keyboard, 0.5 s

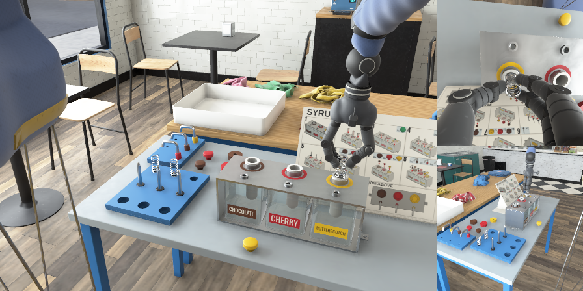R 325 509 942, -5 100 1, -93 -5 38, 14, tips 0 -18 177, 15 19 178, -15 18 178. Base. Camera 727, -1 44 90, 100 2 0

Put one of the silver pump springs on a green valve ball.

> f26 w1 x14
